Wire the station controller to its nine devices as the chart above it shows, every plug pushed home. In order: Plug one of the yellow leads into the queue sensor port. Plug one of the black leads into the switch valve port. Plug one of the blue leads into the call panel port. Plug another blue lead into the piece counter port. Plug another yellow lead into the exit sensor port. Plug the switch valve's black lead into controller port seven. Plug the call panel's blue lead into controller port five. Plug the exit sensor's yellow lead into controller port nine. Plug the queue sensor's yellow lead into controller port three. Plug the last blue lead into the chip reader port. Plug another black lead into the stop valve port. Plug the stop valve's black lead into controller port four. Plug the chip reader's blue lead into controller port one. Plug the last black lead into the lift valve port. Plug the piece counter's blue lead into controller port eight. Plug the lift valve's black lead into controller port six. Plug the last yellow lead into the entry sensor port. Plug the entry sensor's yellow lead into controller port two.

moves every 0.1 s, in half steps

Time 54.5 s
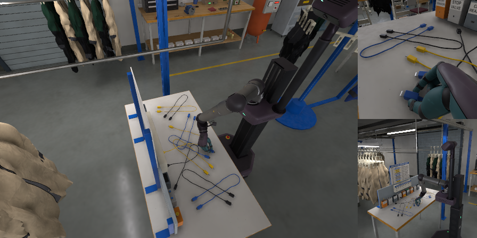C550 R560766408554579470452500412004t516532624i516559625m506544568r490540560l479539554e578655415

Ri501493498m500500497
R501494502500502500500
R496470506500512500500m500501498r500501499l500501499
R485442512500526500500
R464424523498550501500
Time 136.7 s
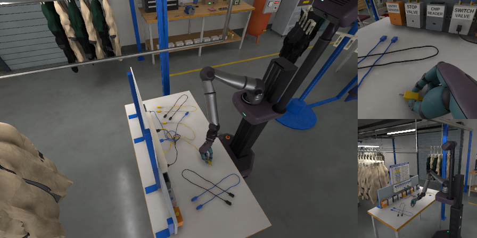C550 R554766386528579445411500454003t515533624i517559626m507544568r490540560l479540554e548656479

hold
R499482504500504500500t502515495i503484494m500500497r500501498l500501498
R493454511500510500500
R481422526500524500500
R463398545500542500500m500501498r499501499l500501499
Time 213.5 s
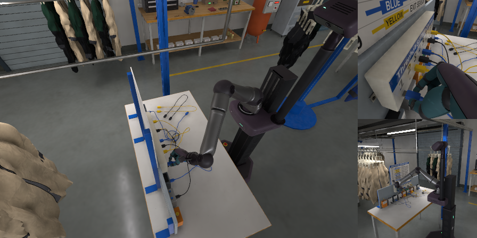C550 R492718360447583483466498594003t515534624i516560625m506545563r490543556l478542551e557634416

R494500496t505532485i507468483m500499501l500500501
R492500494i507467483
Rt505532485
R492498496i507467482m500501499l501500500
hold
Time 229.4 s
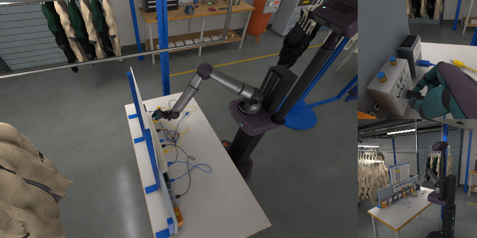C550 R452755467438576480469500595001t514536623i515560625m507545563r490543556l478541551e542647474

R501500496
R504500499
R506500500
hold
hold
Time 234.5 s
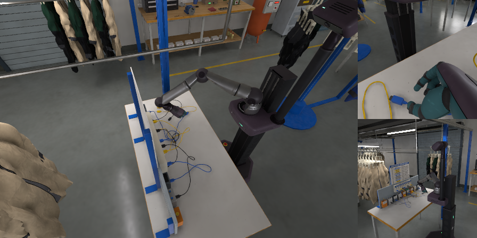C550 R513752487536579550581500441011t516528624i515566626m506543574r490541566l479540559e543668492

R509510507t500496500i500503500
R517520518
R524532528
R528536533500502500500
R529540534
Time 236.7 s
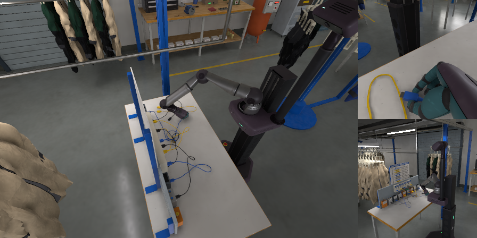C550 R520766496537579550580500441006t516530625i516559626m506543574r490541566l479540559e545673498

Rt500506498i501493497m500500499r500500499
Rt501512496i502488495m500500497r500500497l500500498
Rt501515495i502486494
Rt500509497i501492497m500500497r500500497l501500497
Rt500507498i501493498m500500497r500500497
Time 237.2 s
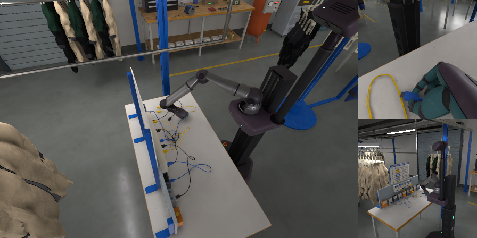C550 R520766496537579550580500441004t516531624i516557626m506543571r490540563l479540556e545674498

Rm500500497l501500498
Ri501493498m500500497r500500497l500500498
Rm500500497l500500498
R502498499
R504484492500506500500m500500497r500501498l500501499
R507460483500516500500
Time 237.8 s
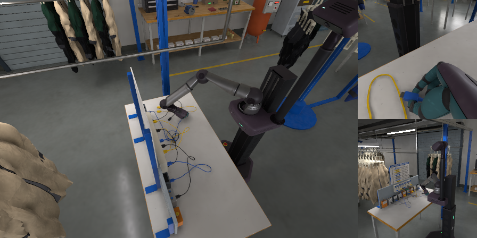C550 R520766495537579549580500440005t516531624i516557626m507544566r490540559l479540553e545673498

R511434458500536500500
R516418429500562500500e532452538
R513414404500582500500m500501499r500501499l500501499
R508416389500594500500t500509498i501491497
R499422382500600500500t501510497i502489496m500501499l500501499
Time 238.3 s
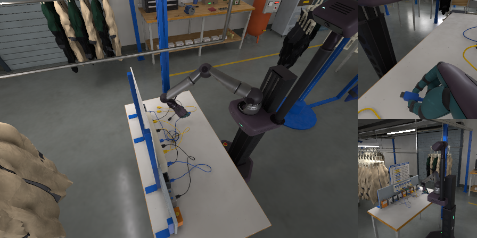C550 R522753484551579535556500417005t516531624i516557626m507544564r490542558l478541552e550664504

R488428379497604499500t501512497i502488496r499501499l500500499
R478434381497604499500t501513496i502487495m500500499
R468438384497604499500t501515496i502485495r500501499
R462442390497604499500t501516495i503485494
R454444397497606499500
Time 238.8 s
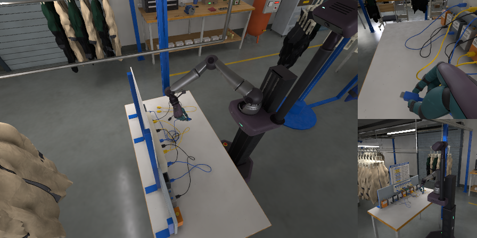C550 R518739457561579491485500401004t516531624i516557626m507545563r490543556l478541551e559653511

R448448406498606501500
R443452414500606500500
R441454421500606500500
R438456430498606501500
R437458441498606501500
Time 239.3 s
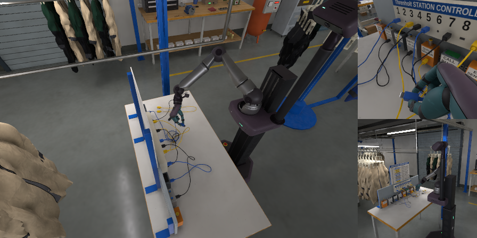C550 R506730438541579453424500435004t515531624i517557626m507545563r490543556l478541551e569640513

R439462451498604501500
R440464461500604500500
R445466468500604500500
R448468478500604500500
R454470482501604502500
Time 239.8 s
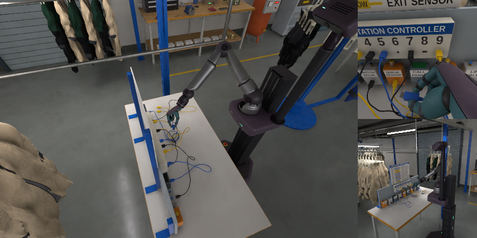C550 R492723429502578437400501499004t515531624i517557626m507545563r490543556l478541551e573630508

R458472489503606501500
R464474493503604501500t503515495
R470476498503604501500
R475480500502604499500
R479484501502600499500
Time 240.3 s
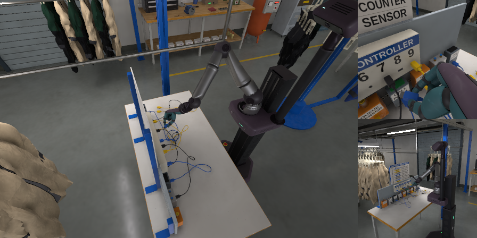C550 R483718428461578451423501564004t516532624i517557626m507545563r490543556l478541551e566622491

R482490502502594499500e438514405
R478496499502578499500
R472502493502558499500
R474506492502538499500
R483504493t501510497i501489496
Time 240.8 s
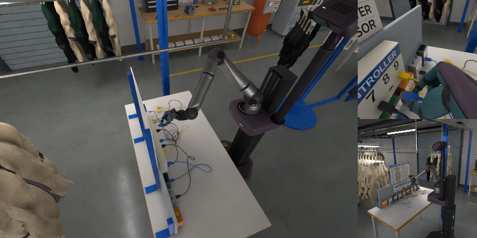C550 R477717429443578474460501592004t516532624i517557626m507545563r490543556l478541551e555626476

R492502496t501506499i500493498
hold
Rm500500501
Rr500500501l501500501
hold
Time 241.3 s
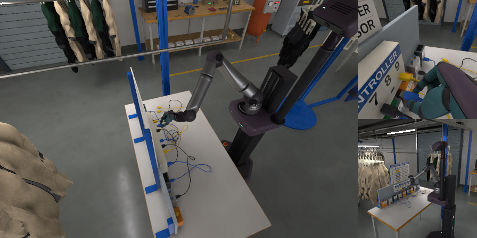C550 R475718428442578478466501594005t516531624i516557626m507545564r490543557l479541552e554627474

hold
hold
R501498504
hold
hold
R501498502
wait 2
R494498500506500498500
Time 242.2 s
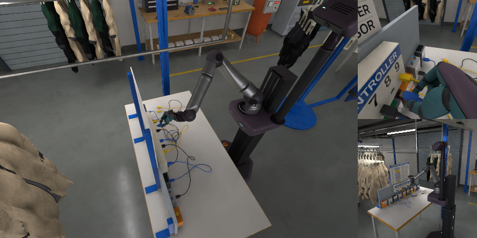C550 R475718428442578478466501594005t517531624i516557626m507545564r490543557l479541552e554627475

R487496498511500494500
R482496496514502491500
R479498495514502491500t500507498
R481498494510502492500
R484498495
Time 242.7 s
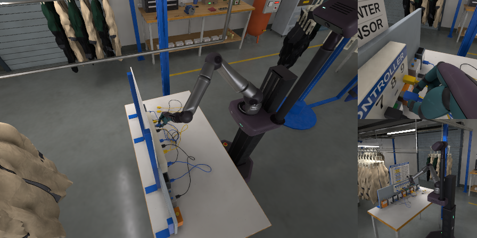C550 R472718428446583485467495594005t516531624i516557626m507545564r490543557l479541552e552629471

R485498494
R488498496
R490498497
R493498498
R495498498
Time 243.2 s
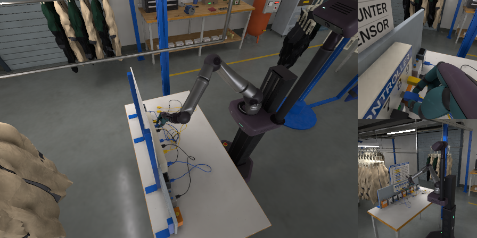C550 R469718427447583486467495594005t516531624i516558626m507545564r490543557l479541552e550630470

Rt501508498
Rt501509498i501490497r499500499
Rt502511497i502488496m500500499l500500499
Rt502512497i502487495
Rt503513496i503485494r500500499
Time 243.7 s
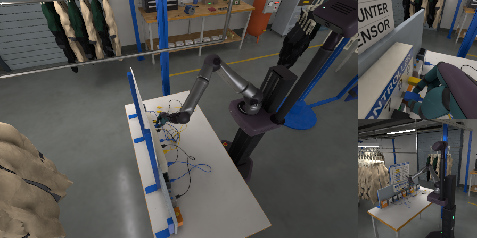C550 R469718427447583486467495594004t515531624i516558626m507545564r490543557l478541552e550630469

Rt503519494i503481492
R496500495t505529488i506471486
R492500490t505533485i507468482
R492500490t505534485i507467482
Rt506533485
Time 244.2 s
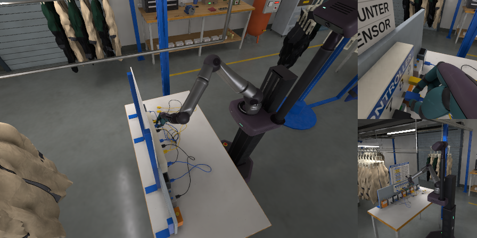C550 R468718427447583486467494594003t514533624i516557626m507545563r490543556l478541551e550631469

hold
hold
hold
R494498487
R490500484
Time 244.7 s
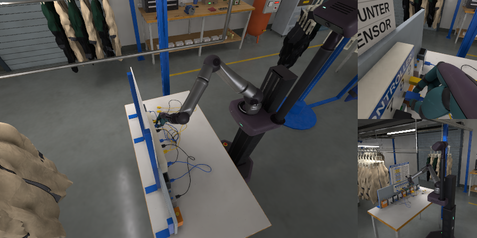C550 R468718426447583487467494594002t514534623i516558626m507545563r490543556l478541551e550631469

R487500481
R486500479
R486500479t508531486
Rt506531486i507464481
hold
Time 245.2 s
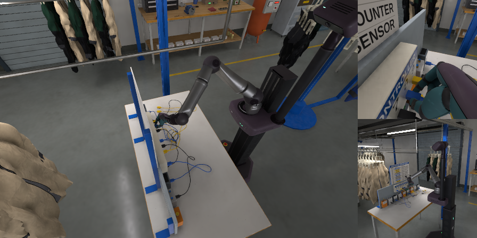C550 R467718425447583487468494595002t513535623i516559626m507545563r490543556l478541551e549632467

hold
hold
R498500494
R502500499
R505500502
R508498506
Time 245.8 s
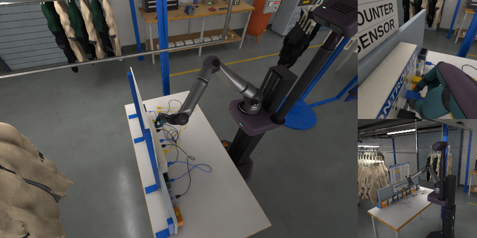C550 R467718425446583487468494594002t514535623i516559626m507545563r490543556l478541551e549631468

hold
hold
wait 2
R503498501t501517494i503480492
R500498500t499500500i499500500
Rt500498500i500502500
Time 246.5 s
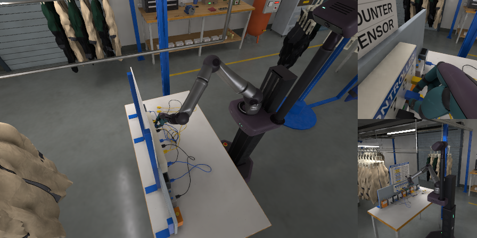C550 R467718425446583486467495594003t515533624i516559626m507545563r490543556l478541551e549631468

R505494502t500497500i500504500
R520476516500496500500t501493500i500508499m500500502r500499502l500499501
R540456535500492500500t500493500m500499505r500499504l501497503
R561454572499482503500t500497500i499504499m500499504l501498505e574434574
R571468607497474503500i499500500m500499506r500499506l500499503e597430598
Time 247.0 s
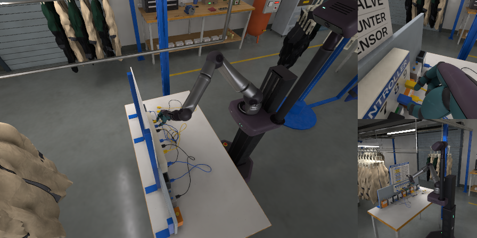C550 R471714428447583484465495593015t515526624i516567626m507544566r490542559l479539553e555625473

R572498636494466502500t500502501m499500505r500499505l500500502e606442611
R568526648494464502500m499500505r500499504l500500502e604460612
R563550652494462502500t500501500m500500502r500500502e592484614
R559568651494462500500m500500502r500500502l501500502e582510622
R555580648496462499500l501500502e575540633
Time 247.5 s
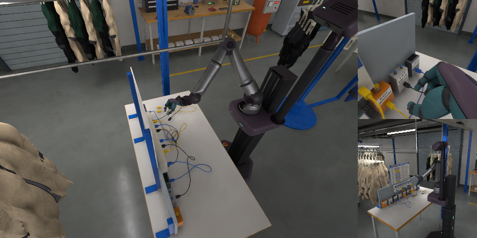C550 R483716454450581470445496583012t515528624i515567626m506543572r490541565l478539557e574618496

R550590646496464499500e576570645
R545600641494464500500l500500501
R538606635494462502500
R529610621494464502500
R521610603496466501500
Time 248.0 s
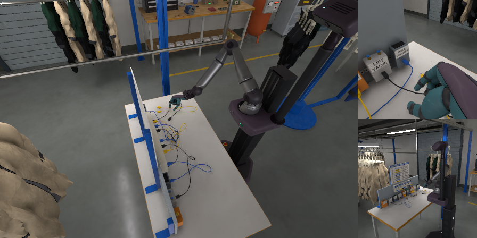C550 R492737484460580454424499565012t515528624i515567626m506543574r490541566l479539559e589636524

R510598571496472501500
R503582539498480501500
R500554517498488501500
R499530504
hold
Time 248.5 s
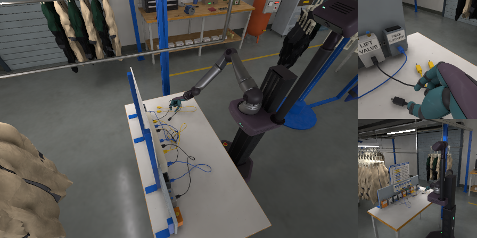C550 R493752493467579448416500554012t515528624i515567626m506543574r490541566l479539559e595654535

hold
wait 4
R501498497
R501498496
hold
hold
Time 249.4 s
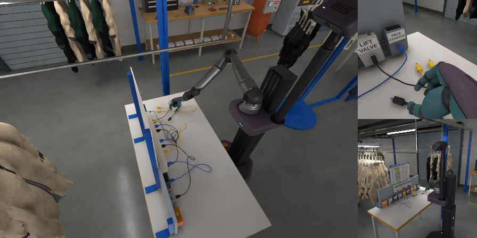C550 R493752493467579448416500554012t515528624i515567626m506543574r490541566l479539559e594655535

hold
R496508489t500497500i500502499
R489520481
R484532472i500502500m500500501
R480536467
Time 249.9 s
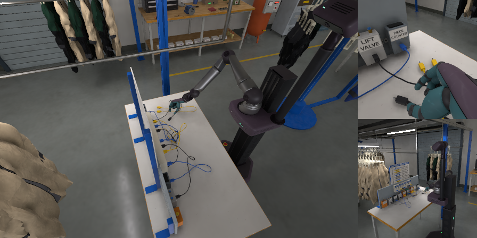C550 R491755490467579448416500554016t515525624i515569625m506543574r490541566l479539559e592657534

R479540465
R482540466
R484540472
R488538479
R493530486
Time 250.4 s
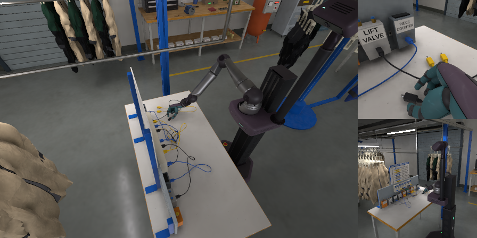C550 R487763484467579448416500554016t515525624i515569626m506543574r490541566l479539559e585665534

R497522491
R500512494
hold
hold
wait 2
Rt500505500i500494500
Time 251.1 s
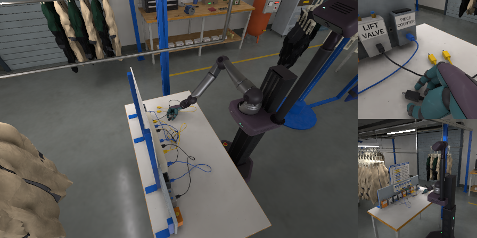C550 R487766483467579448416500554016t515525624i515569626m506543574r490541566l479539559e584668533

hold
Ri500494500
Rt500504500i501494500
Ri501494500
Rt500503500i501494500
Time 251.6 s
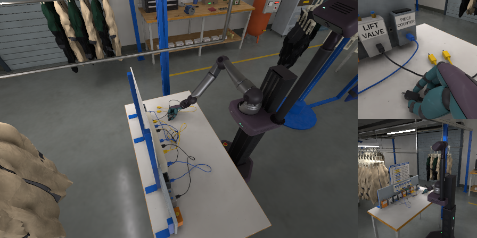C550 R487766483467579448416500554006t515531624i516561626m506543574r490541566l479539559e584668533

Rt500499500i500498499
Rt501506498i501493497m500500499r500500499
Rt501512496i502488495m500500497r500500497l501501498
Rt501517495i502485495
Rm500500497r500500497l501501497
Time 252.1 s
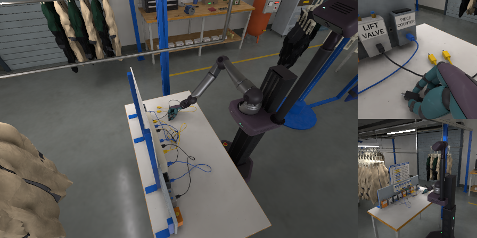C550 R487766483467579448416500554003t515532624i516558625m506543572r490541564l479539557e584668533

Rm500500497r500500497
Rt502514495m500500497r500500497l500500498
Rm500500497r500500497l500500498
hold
Rt502514496m500500497r500501497l500501498
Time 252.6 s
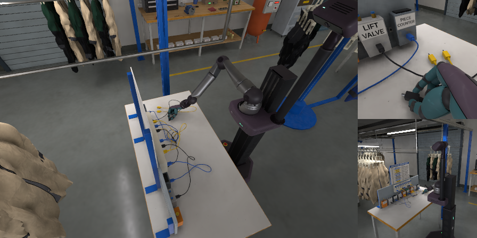C550 R487766483467579448416500554003t515532624i516558625m506544568r490540560l479540554e584668533

R502494499
R502486499m500500497r500501497l500501498
R502478499
R502470499m500501498r500501498l500501498
R502472499
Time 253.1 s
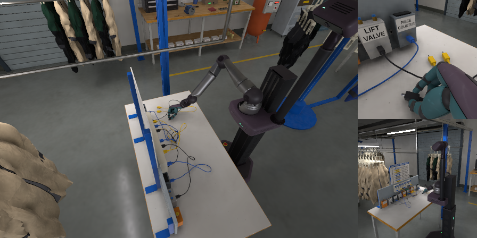C550 R487763483467579448416500554003t515532624i516558625m507544564r490542557l478541551e584666533

R502478499
hold
R501494497
hold
hold
hold
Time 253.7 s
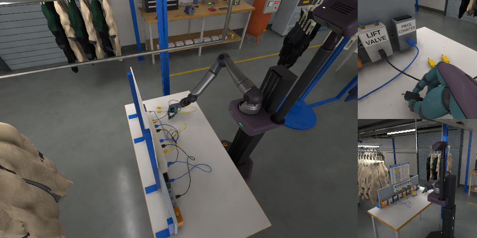C550 R487761483467579448416500554004t515532624i516558625m507545564r490542556l478542551e584663533

R521488480500502500500e507494502
R543474458500504500500e511480501
R564456427500510500500e506464494
R572440403500514500500
R570428385500520500500
